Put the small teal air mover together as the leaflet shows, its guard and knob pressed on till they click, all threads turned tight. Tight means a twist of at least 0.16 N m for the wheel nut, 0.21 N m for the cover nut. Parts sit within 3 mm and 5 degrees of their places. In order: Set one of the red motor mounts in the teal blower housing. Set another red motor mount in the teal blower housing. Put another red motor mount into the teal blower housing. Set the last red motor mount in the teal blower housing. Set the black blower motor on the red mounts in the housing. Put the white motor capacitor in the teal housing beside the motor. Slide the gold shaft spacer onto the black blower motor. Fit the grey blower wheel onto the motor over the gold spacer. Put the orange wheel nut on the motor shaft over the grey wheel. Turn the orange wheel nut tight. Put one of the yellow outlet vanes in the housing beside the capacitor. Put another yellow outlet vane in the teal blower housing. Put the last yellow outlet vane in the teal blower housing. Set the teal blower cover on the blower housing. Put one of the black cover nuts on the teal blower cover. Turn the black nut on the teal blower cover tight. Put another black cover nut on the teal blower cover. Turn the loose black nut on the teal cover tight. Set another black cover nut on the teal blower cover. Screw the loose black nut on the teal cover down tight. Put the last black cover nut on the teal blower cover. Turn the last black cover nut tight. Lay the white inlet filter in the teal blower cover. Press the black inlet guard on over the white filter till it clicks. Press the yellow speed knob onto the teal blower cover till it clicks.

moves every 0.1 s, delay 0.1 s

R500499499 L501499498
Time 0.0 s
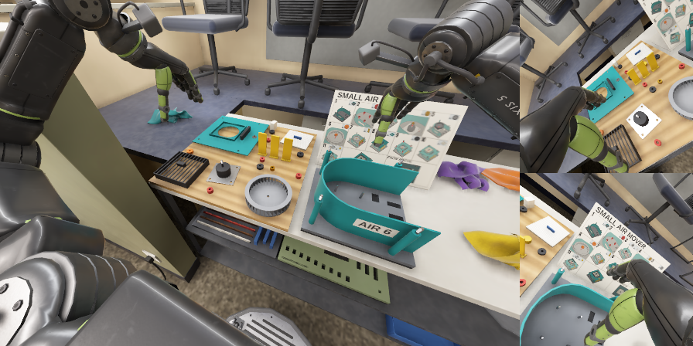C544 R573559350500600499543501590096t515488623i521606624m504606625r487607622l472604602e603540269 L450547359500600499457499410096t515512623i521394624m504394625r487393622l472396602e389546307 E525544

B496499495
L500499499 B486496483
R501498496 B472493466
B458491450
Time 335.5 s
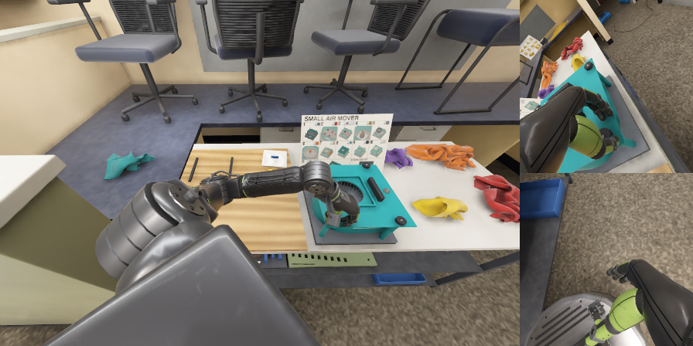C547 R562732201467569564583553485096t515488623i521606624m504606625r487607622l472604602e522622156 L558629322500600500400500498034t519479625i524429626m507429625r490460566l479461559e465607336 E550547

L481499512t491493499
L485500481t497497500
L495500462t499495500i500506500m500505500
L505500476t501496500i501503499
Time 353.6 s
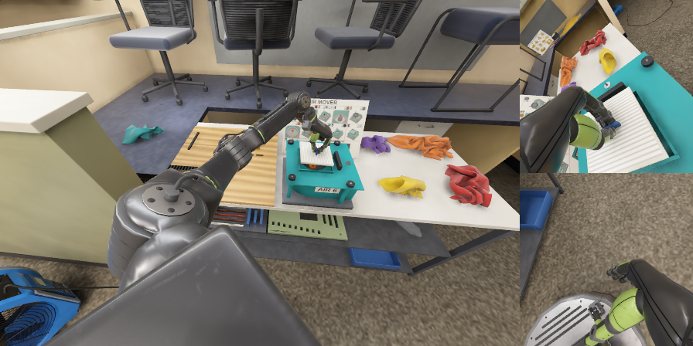C547 R562732200467569564583553485096t515488623i521606624m504606625r487607622l472604602e522622155 L556617395501600502400501504001t514462624i522447626m506446625r490457556l478458551e479585349 E550547

hold
hold
hold
L499499498498500500500
L499499498496500499500t503482493i499511495m499507496
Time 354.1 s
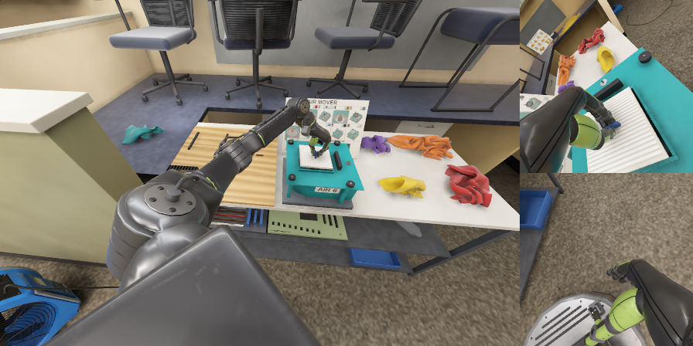C547 R562732200467569564583553485096t515488623i521606624m504606625r487607622l472604602e522622155 L557621395501600502400501504001t514462624i522447626m506446625r490457556l478458551e479586348 E550547

L500500499496500498500
L500500499
hold
hold
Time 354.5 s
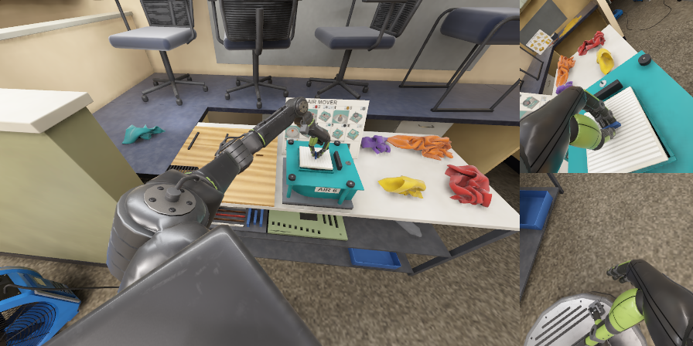C547 R562732200467569564583553485096t515488623i521606624m504606625r487607622l472604602e522622155 L556622394503600497400503504001t514462624i524447625m506445625r490457556l478458551e480586348 E550547

L500499499
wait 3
L500499499500499500500
L500498498500498500500
L500498498501498501500
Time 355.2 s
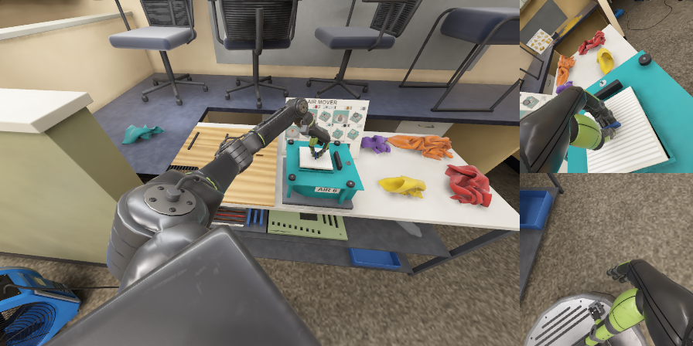C547 R562732200467569564583553485096t515488623i521606624m504606625r487607622l472604602e522622155 L557622394503600497400503503001t514462624i524448625m506445625r490457556l478458551e479586348 E550547

L500498499501498501500
L500500499501498500500
L500503499
L500505499
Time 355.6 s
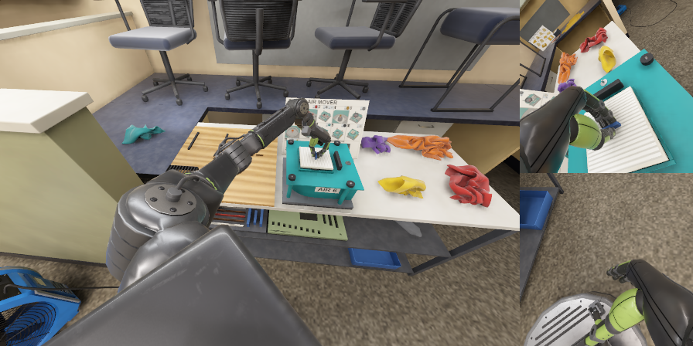C547 R562732200467569564583553485096t515488623i521606624m504606625r487607622l472604602e522622155 L557622394502600498400502501001t514462624i524448625m506445625r490457556l478458551e479587348 E550547

L500504499
L500504499
L500504499
L500505499
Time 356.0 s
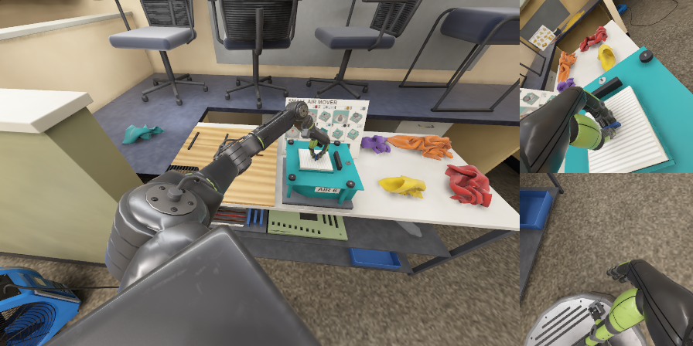C547 R562732200467569564583553485096t515488623i521606624m504606625r487607622l472604602e522622155 L557624394502600498400502500001t514462624i524448625m506445625r490457556l478458551e478588347 E550547

L500504498
L500498499
hold
Lt504482494i497511495
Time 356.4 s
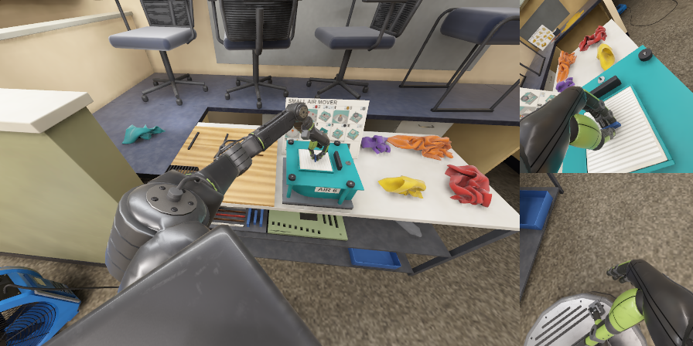C547 R562732200467569564583553485096t515488623i521606624m504606625r487607622l472604602e522622155 L557625394502600498400502501001t514462624i524448625m506445625r490457556l478458551e479588347 E550547

hold
hold
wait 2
L500498498
L499498498501500501500
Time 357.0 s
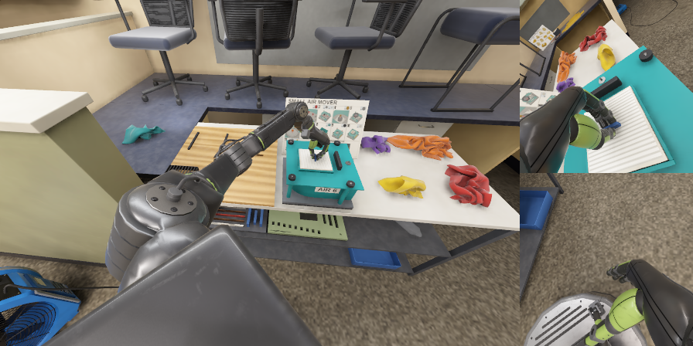C547 R562732200467569564583553485096t515488623i521606624m504606625r487607622l472604602e522622155 L557625394502600498400502501001t514462625i524448625m506445625r490457556l478458551e479588347 E550547

L499499498
L500501499500500501500
L500502499
L500502498
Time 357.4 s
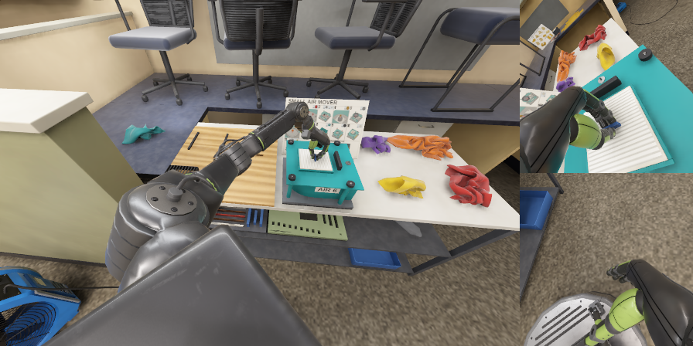C547 R562732200467569564583553485096t515488623i521606624m504606625r487607622l472604602e522622155 L557625394501600499400501500001t514462625i524448625m505445625r490457556l478458551e479588347 E550547

L500501498
L500500499
hold
hold
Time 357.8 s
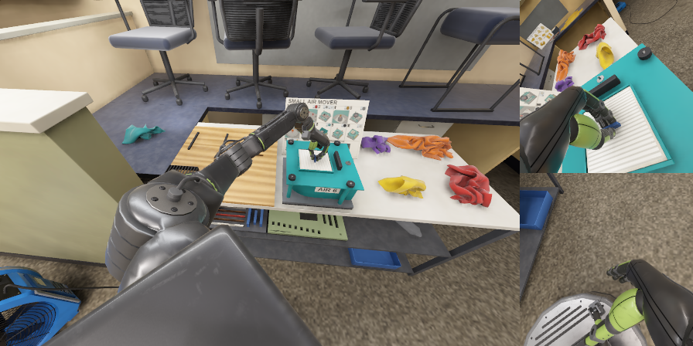C547 R562732200467569564583553485096t515488623i521606624m504606625r487607622l472604602e522622155 L557626394501600499400501500001t514462625i524448625m505445625r490457556l478458551e479588347 E550547

L500500499t503488496i498508497m500504498
Lt501497499i499502499m500501499
Lt500502500i500498500m500498500
Lt500504500i500496500m500496500
Lt500506500i501492500m500493500r500501501l500500501
Lt501508500i500489500m500492501r500502503l501502503
L499499499t501508499i500492500r500503504l501503504
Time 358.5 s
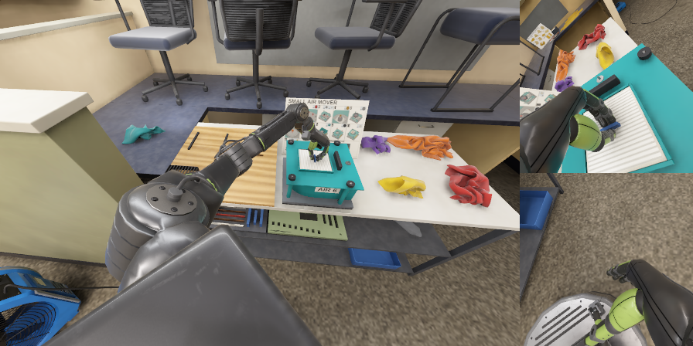C547 R562732200467569564583553485096t515488623i521606624m504606625r487607622l472604602e522622155 L557626394501600499400501500008t514466624i524444625m506441625r490457556l478458551e479588347 E550547

Lt501507499r500501506l500501503
Lt501505500m501499500r500501504l500501502
Lt500500501l500500502
L500496499t500497501r500500502
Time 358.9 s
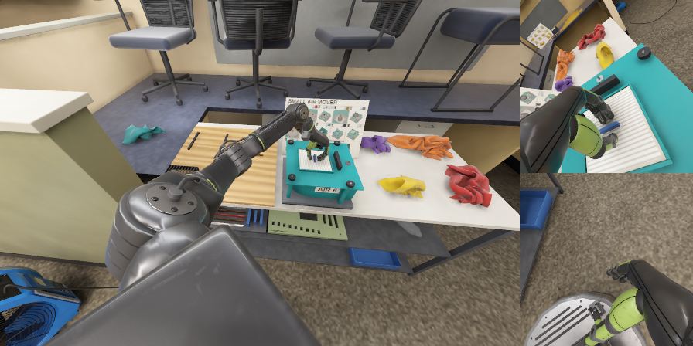C547 R562732200467569564583553485096t515488623i521606624m504606625r487607622l472604602e522622155 L556626394501600499400501500023t515474624i524436625m506436625r490459562l478460555e479588347 E550547

L500487499t500497500i500501500m500502500r500500503l501500504
L498476499t500496499i500502500m500502499r500500502l501500502
L491465499500498500500t500499499i499500500m500500499r500500502l500500502
L481465498500495501500t500503500i500496500m500496500l500500501
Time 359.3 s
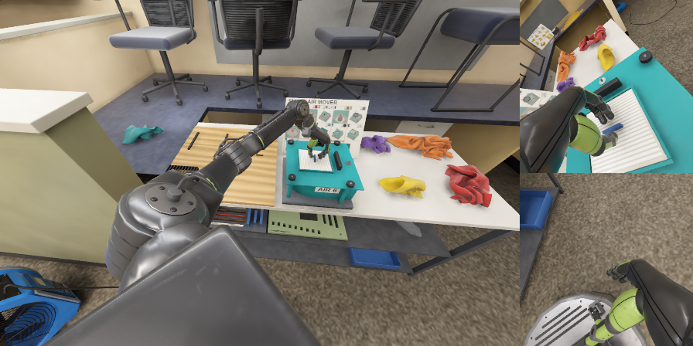C547 R562732200467569564583553485096t515488623i521606624m504606625r487607622l472604602e522622155 L556623394501600499400501501020t515471624i524436625m506436625r490460565l479461558e478587348 E550547

L465479498501490501500t500506501i500494501m500494501
L452495498501486501500m500495501
L446503498501485501500i500497500
L446504498501485501500t500501500
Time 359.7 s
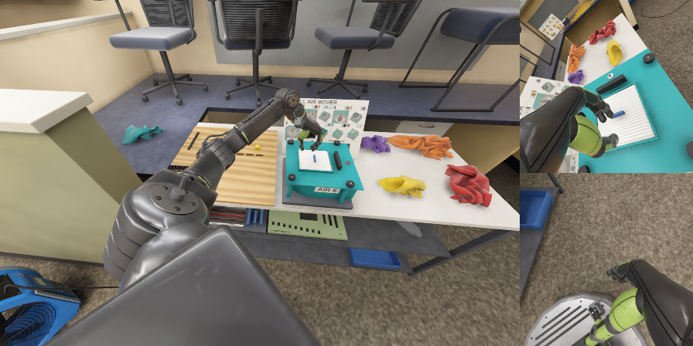C547 R562732200467569564583553485096t515488623i521606624m504606625r487607622l472604602e522622155 L543612393499600501401500487028t515475624i524432626m506432625r490460566l479461559e463586349 E550547

L447505497500485501500
L448505497500486502500
L452504498501487502500
L456503498501488501500e451464488
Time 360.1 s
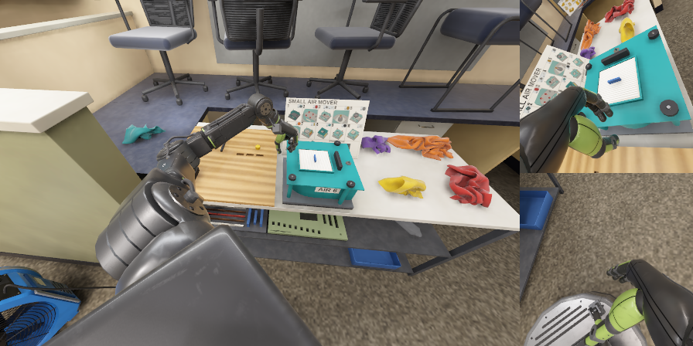C547 R562731200467569564583553485096t515488623i521606624m504606625r487607622l472604602e522622155 L520615393497600502406498465030t515476625i524430625m507431626r490460566l479461559e439584344 E550547

L463503498500490501500e459457490
L471502498500492501500e472468491
L476503498500493501500e482493489
L477503498500493502500e487514486
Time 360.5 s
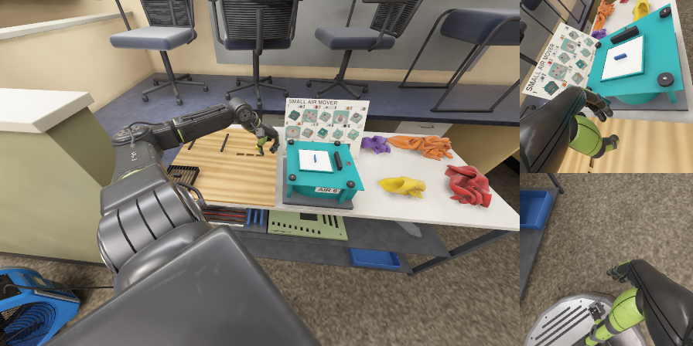C547 R562732200467569564583553485096t515488623i521606624m504606625r487607622l472604602e523622156 L504616392496600503412498452030t515476625i524430625m507431626r490460566l479461559e422569340 E550547

L472503499501492502500e488529480
L461503499501489502500e486536473
L451505499501486502500e484535467
L447506498501485502500
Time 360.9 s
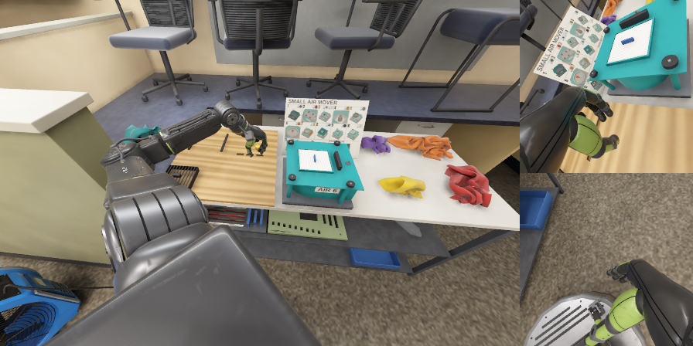C547 R562731200467569564583553485096t515488623i521606624m504606625r487607622l472604602e522622155 L491617392494600504419498441030t515476625i524430625m507431626r490460566l479461559e415580331 E550547

L447505497501485502500
L448505498501485503500
L448505499501485503500
L449506498501485503500
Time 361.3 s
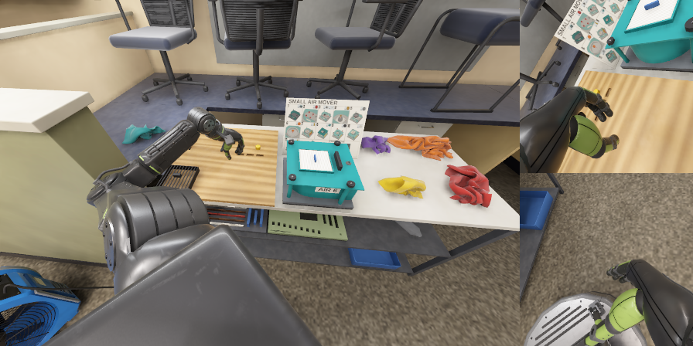C547 R562731200467569564583553485096t515488623i521606624m504606625r487607622l472604602e523622155 L471619391492600504432498426030t515476625i524430625m507431626r490460566l479461559e410591316 E550547

L448506498501485503500
L448505498501486502500
L449505499501486502500
L449506499501485503500
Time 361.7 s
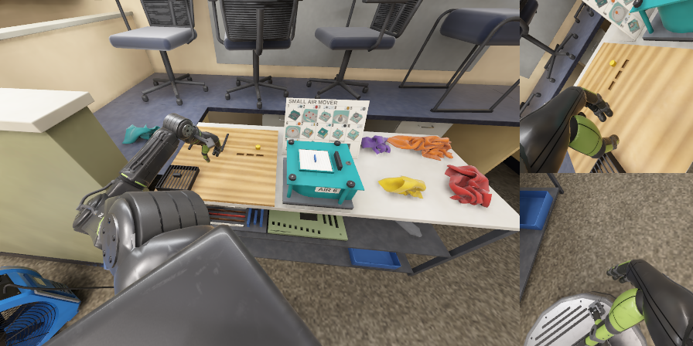C547 R562731200467569564583553485096t515488623i521606624m504606625r487607622l472604602e523622155 L446621391489599504453498412030t515476625i524430625m507431626r490460566l479461559e406596304 E550547

L449505498501485503500
L449505498501485502500
L449506499502485502500
L450508499502485502500e497501486
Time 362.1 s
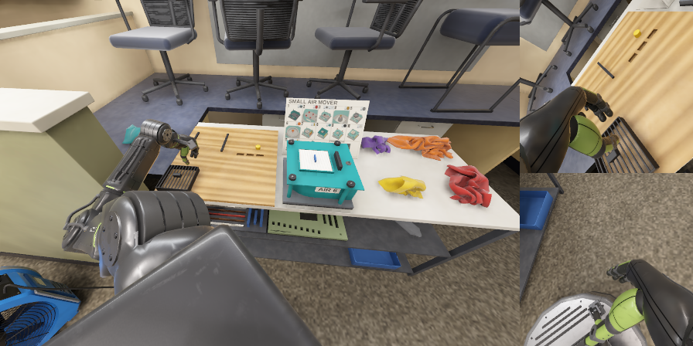C547 R563731200467569564583553485096t515488623i521606624m504606625r487607622l472604602e523622156 L423624390485599503473498404030t515476625i524430625m507431626r490460566l479461559e405598296 E550547

L456515498501486502500
L471527499501491502500
L485534499
L496530500
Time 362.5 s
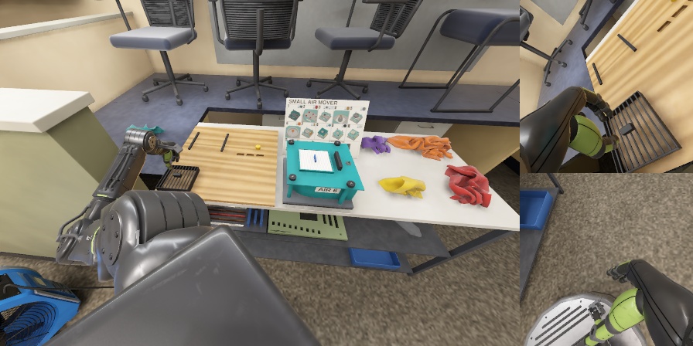C547 R563732200467569564583553485096t515488623i521606624m504606625r487607622l472604602e523622156 L405629390483599502491500400030t515476625i524430625m507431626r490460566l479461559e405600291 E550547

L501521500
L502510500
hold
hold
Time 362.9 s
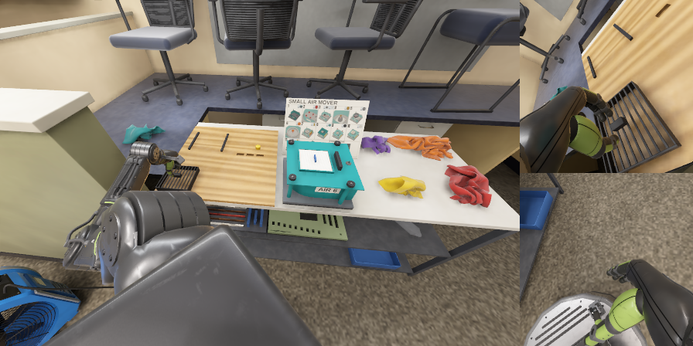C547 R563732200467569564583553485096t515488623i521606624m504606625r487607622l472604602e523622156 L403641390483598502492500400030t515476625i524430625m507431626r490460566l479461559e407603290 E550547

hold
hold
L502499500
L503499500
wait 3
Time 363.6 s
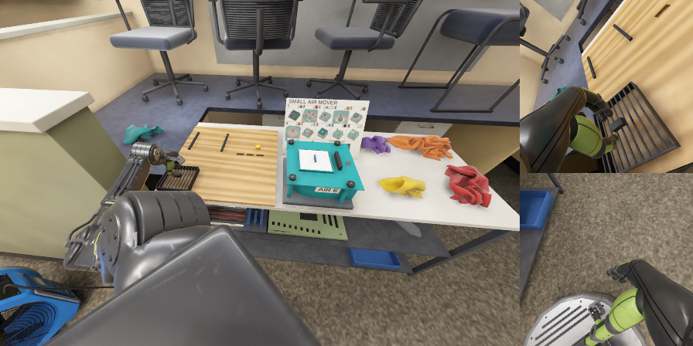C547 R563732200467569564583553485096t515488623i521606624m504606625r487607622l472604602e523622156 L403641390483598502492500400030t515476625i524430625m507431626r490460566l479461559e407603290 E550547

L500504506
L499510512500501500500
L499515510
L501517504t500494500i500505500m500506500
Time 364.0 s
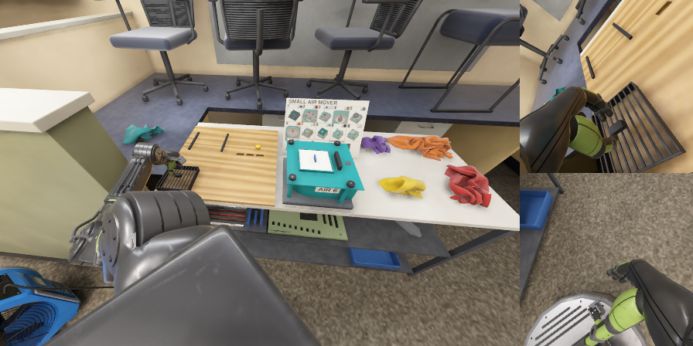C547 R563732200467569564583553485096t515488623i521606624m504606625r487607622l472604602e523622156 L402644393483598502491500400030t515476625i524430625m507431626r490460566l479461559e408603292 E550547

L501515500500500500500
L501510499i500505500m500506500
Lt500495500i500505500m500506500
Lt500496500i500505500m500506500
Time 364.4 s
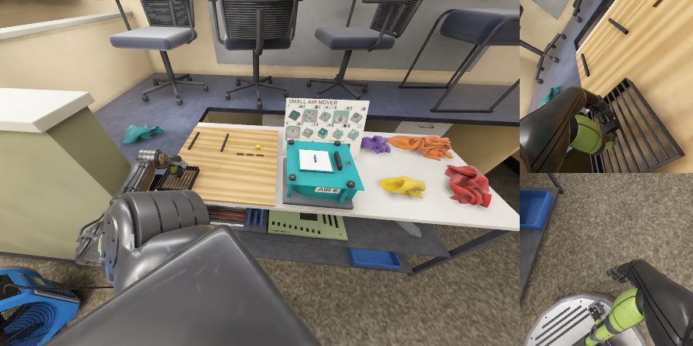C547 R563732200467569564583553485096t515488623i521606624m504606625r487607622l472604602e523622156 L402650393483599502491500400019t515470625i524435625m507437626r490460566l479461559e409604293 E550547

L501500500t500496500i500505500m500506500
Lt500500499i500505500m500501499
Li500505500
L501500499
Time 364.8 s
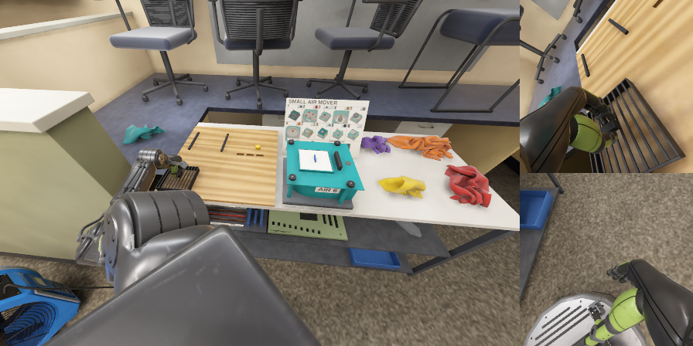C547 R563732200467569564583553485096t515488623i521606624m504606625r487607622l472604602e523622156 L402650393483599502491500400014t515469625i524440626m507440626r490460566l479461559e409605293 E550547

Lt500491499i499502499m499506499
Lt501484496i499504498m499508498r500500497l500500498
L501499499t502479494i499507497m499510497l501500497
L501490500m500509496r500500497
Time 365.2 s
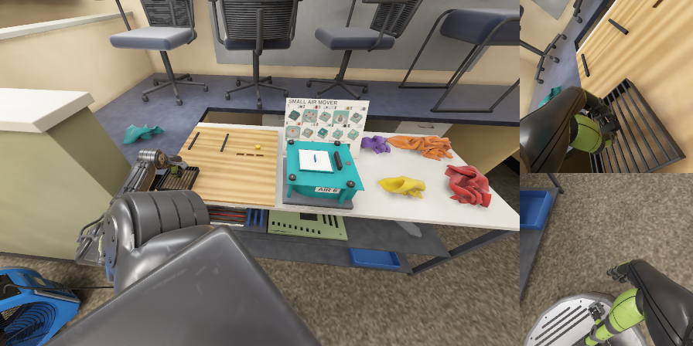C547 R563732200467569564583553485096t515488623i521606624m504606625r487607622l472604602e523622156 L402650393483599502491500400012t515468625i523441625m506442626r490460565l479461558e409605293 E550547

L502479501i499508497m500510495r500500497l501499497
L508465503i498508497r500500497
L516459504l500500498
L530465509r500500497l500500498
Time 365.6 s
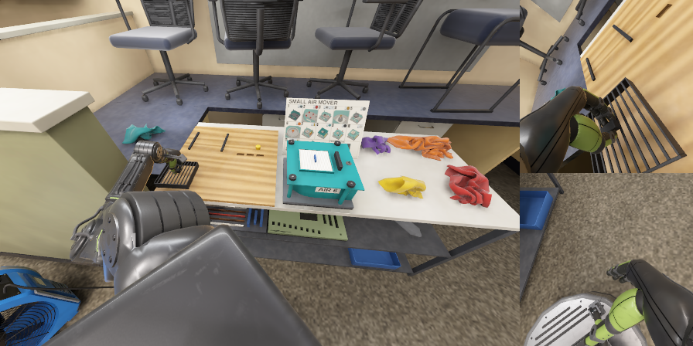C547 R563732200467569564583553485096t515488623i521606624m504606625r487607622l472604602e523622156 L405640393483599502491500400011t515468625i524442625m507442626r490460561l479460555e408603293 E550547

L543475514
L551482516
L552485516r500499498l500499498e507495527
L551486515e508493528
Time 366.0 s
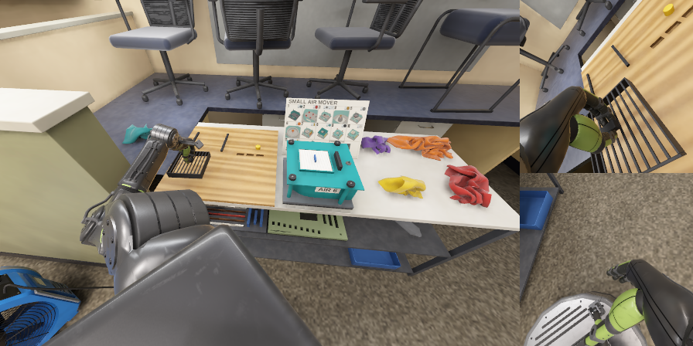C547 R563732200467569564583553485096t515488623i521606624m504606625r487607622l472604602e523622156 L422630399483598502491500400011t515468625i523442625m507442625r490460559l479460553e409601302 E550547

L551486515e510492530
L552486515t501482494r499499499l500499499
L552486515
L552485515
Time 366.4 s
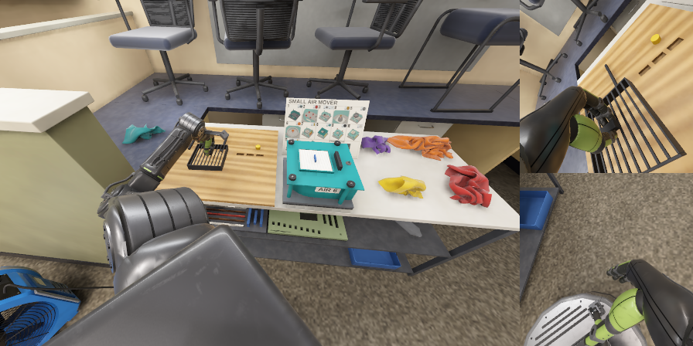C547 R563731200467570564583553485096t515488623i521606624m504606625r487607622l472604602e523622155 L444625405482598502491500400011t515468625i523442625m507442625r490459557l478459551e413597314 E550547

L552486515r500499499
L553487513500501500500e519480534
L553487510e521480532
L554488507
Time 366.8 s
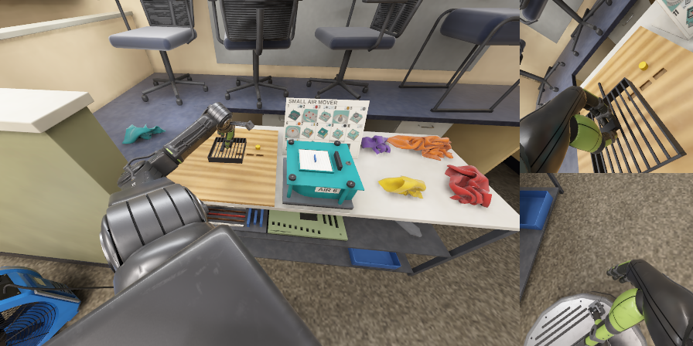C547 R562732200467570564583553485096t515488623i521606624m504606625r487607622l472604602e523622155 L465620411482598501491500400011t515468625i523442625m507442625r490458556l478458551e421590329 E550547

L554489503
L555489500
L556490497
L556491493
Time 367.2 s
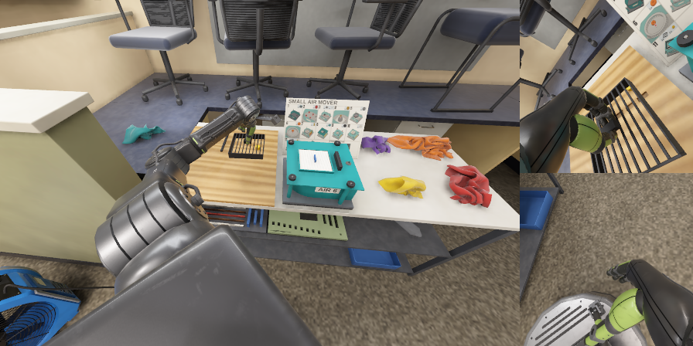C547 R562732200467570564583553485096t515488623i521606624m504606625r487607622l472604602e523622155 L485616413482598501491500400011t515468625i523442625m507442625r490458556l478458551e434587340 E550547

L555491490501501500500
L554492488
L553493486501500500500
L553494485
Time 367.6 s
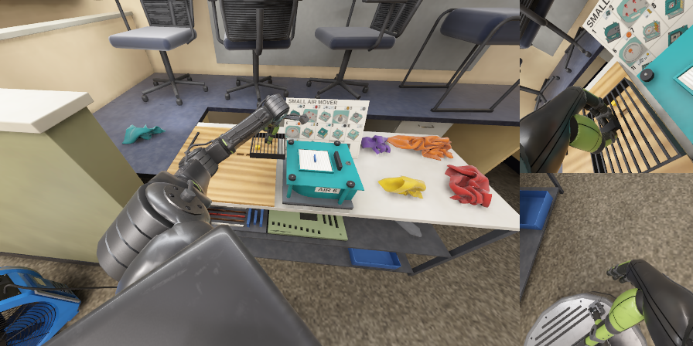C547 R562732200467570564583553485096t515488623i521606624m504606625r487607622l472604602e522622155 L507614409482598502491500400011t515468625i523442625m507442625r490458556l478458551e454592345 E550547

L553494485
L553494484
L552494484
L552494485
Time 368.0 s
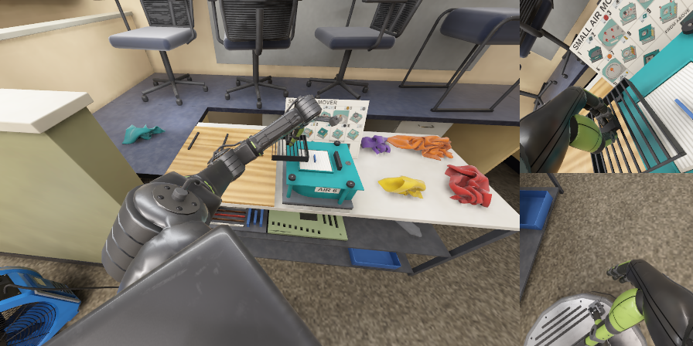C547 R562732200467570564583553485096t515488623i521606624m504606625r487607622l472604602e522622155 L533612402482598502491500400011t515468625i523442625m507442625r490458556l478458551e474592345 E550547

L551494485
L547499486501500500500
L540505487
L524513492
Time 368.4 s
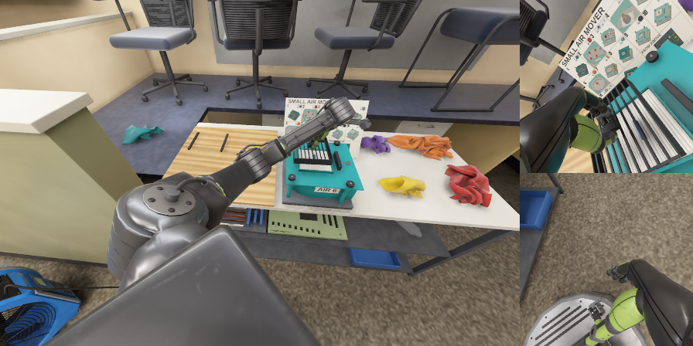C547 R562732200467569564583553485096t515488623i521606624m504606625r487607622l472604602e522622155 L553611397481598502492500400011t515468625i523442625m507442625r490458556l478458551e493589343 E550547

L509517497i499507498m499511495r500499500
L500512500
hold
L499499499
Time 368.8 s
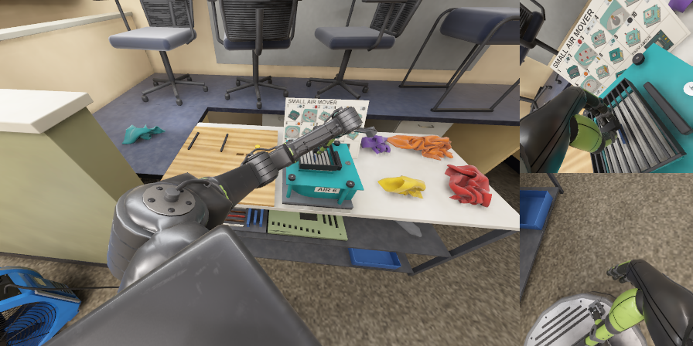C547 R562732200467569564583553485096t515488623i521606624m504606625r487607622l472604602e522622155 L558617396481598502492501400011t515468625i524441626m507442625r490457556l478458551e498590340 E550547

hold
hold
hold
L498499499
L497499499
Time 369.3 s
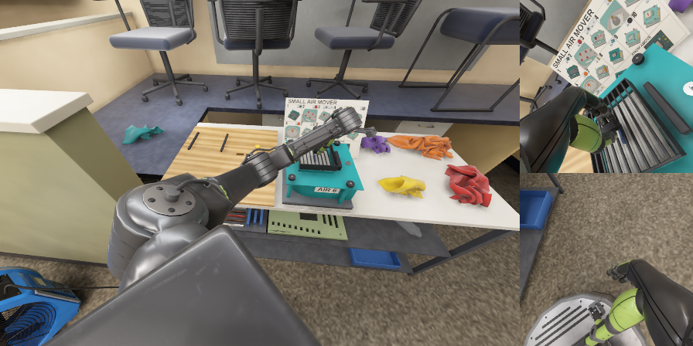C547 R562732200467569564583553485096t515488623i521606624m504606625r487607622l472604602e522622155 L558617396482598502492501400011t515468625i524442626m507442625r490457556l478458551e497591340 E550547

L497498499
hold
hold
hold
L500500499499501500500
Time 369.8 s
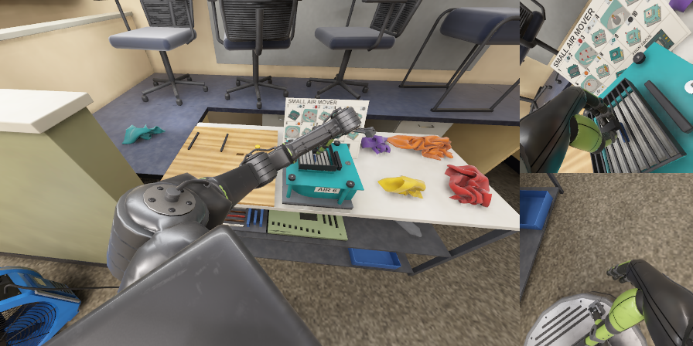C547 R562732200467569564583553485096t515488623i521606624m504606625r487607622l472604602e522622155 L557617396482598502492501400011t515468625i524442626m507442625r490457556l478458551e497591340 E550547

L500501498499502500500
L499503498
L499504499500501500500
L499504500e497500502
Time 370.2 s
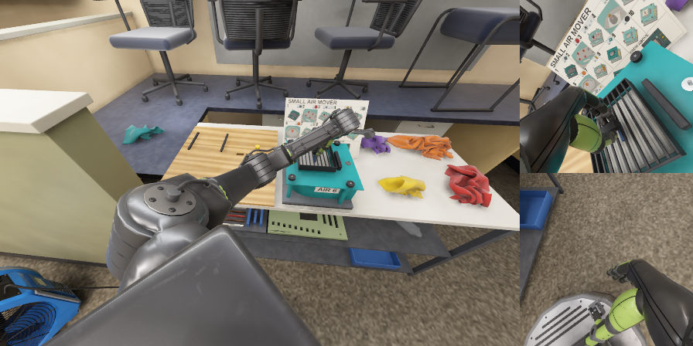C547 R562732200467569564583553485096t515488623i521606624m504606625r487607622l472604602e522622155 L557619395481598501490500401011t515468625i524442626m507442625r490457556l478458551e496592340 E550547

L500504500
L499504500
L499504499
L499504499
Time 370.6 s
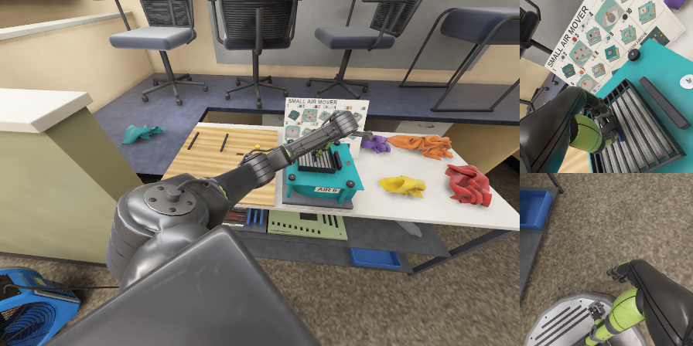C547 R562732200467569564583553485096t515488623i521606624m504606625r487607622l472604602e522622155 L557621395481598502489500401011t515468625i524442626m507442625r490457556l478458551e496592340 E550547

L500503499
L500499500
hold
hold
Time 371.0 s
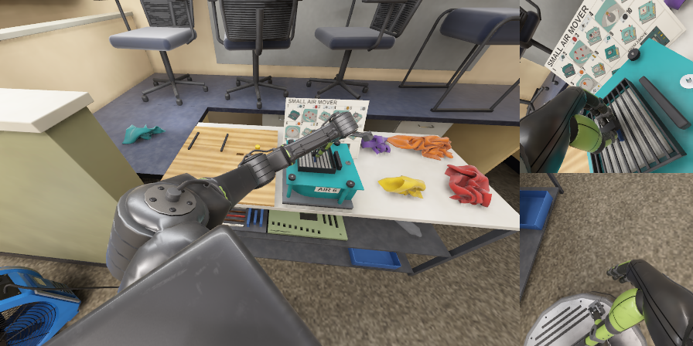C547 R562732200467569564583553485096t515488623i521606624m504606625r487607622l472604602e522622155 L557621395482598502489500401011t515468625i524442626m507442625r490457556l478458551e496592340 E550547

L499499499
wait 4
Lt500482494i499506498m498511494
L500501500
L500502500
L499503499
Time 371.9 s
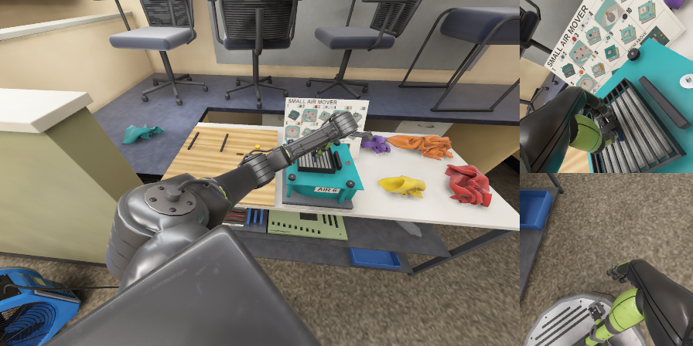C547 R562732200467569564583553485096t515488623i521606624m504606625r487607622l472604602e522622155 L557621395482598502489500401011t515468625i524442625m506442625r490457556l478458551e496592340 E550547

L499504499
L499504500500500500500
L500499500
hold
hold
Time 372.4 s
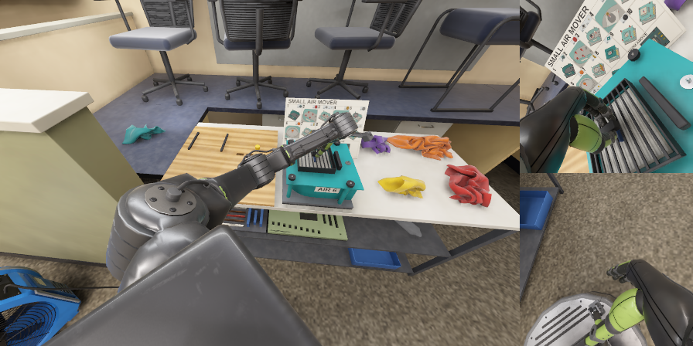C547 R562732200467569564583553485096t515488623i521606624m504606625r487607622l472604602e522622156 L557621396482598502489500401011t515468625i524442625m505442625r490457556l478458551e496592340 E550547

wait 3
L499500500t502476491i498509497m500514493
L499502499t504464484i497515494m500519489
L499503499t504462481i497517493m499520488
L499505500t505462481m499521487
